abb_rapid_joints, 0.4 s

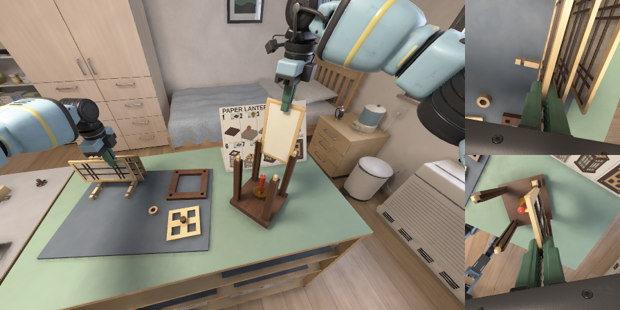R joints 124 18 -89 55 -79 104 -12, 595 -163 395, 0 1 -100, 77 -64 -1, 5. L joints 109 39 -106 46 102 -80 -83, 619 433 168, 1 -1 -100, 100 1 1, 5. Torso joints 478. Base. Camera 148 -2 607, 75 -2 -66, -2 -100 0
T_ROB_R: MoveAbsJ [124.4,18.2,-88.9,55.4,-79.2,104.3,-11.7], vmax, fine, tool0;
T_ROB_R: g_MoveTo 4.9;
T_ROB_L: MoveAbsJ [108.8,38.9,-105.9,46.2,101.9,-80.3,-83.1], vmax, fine, tool0;
T_ROB_L: g_MoveTo 4.9;
Set_torso [477.6];
Set_base [0.0,0.0,0.0];

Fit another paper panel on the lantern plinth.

T_ROB_R: MoveAbsJ [118.7,21.5,-90.1,62.8,-81.4,98.2,-8.5], vmax, fine, tool0;
T_ROB_R: g_MoveTo 0.0;
T_ROB_L: g_MoveTo 0.0;
Set_base [0.0,0.1,0.0];
